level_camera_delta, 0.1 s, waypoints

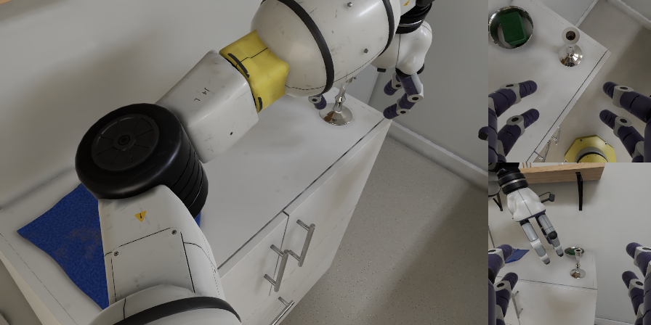R 547 476 680, -85 7 52, 52 0 85, 202, tips 29 -117 235, 29 116 235, -29 116 235, -29 -116 235. L 277 546 732, 4 94 35, 99 0 -12, 119, tips 29 73 235, 29 -72 234, -29 -72 234, -29 72 234. Camera 728, 5 72 69, 100 -7 0

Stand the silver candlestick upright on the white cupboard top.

done
